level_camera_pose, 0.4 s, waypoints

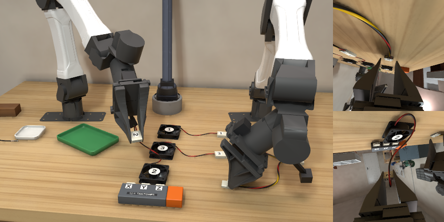R -67 339 621, 26 40 -88, 96 0 28, 23. L 147 418 577, -63 74 23, -31 4 -95, 38. Camera 1240, 0 41 91, 100 0 0
R483585405526540412596500528023 L537605394437574523469504405038

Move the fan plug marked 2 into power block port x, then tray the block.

R483585405526540412596500528013 L528597388436575516478503402066
